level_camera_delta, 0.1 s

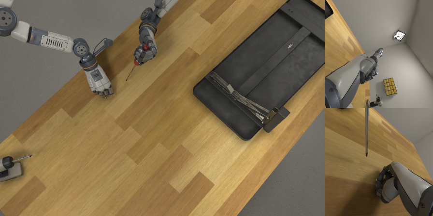R -266 1211 510, 0 100 0, 50 0 -87, 0, tips 18 37 105, 20 52 106, 7 44 71, -9 40 63, -21 39 57. L -132 950 522, -65 -40 -64, -64 -15 75, 0, tips 66 -95 80, 22 -36 65, 5 -33 67, -12 -32 67, -28 -38 70. Camera 1205, -3 94 33, 100 3 0

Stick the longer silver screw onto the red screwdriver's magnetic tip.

R500502501500500500501t500501500i500499500m500500498r500500498l500501498 L500500500500500500500t498499500i500497494m501496494r501499495l500500498
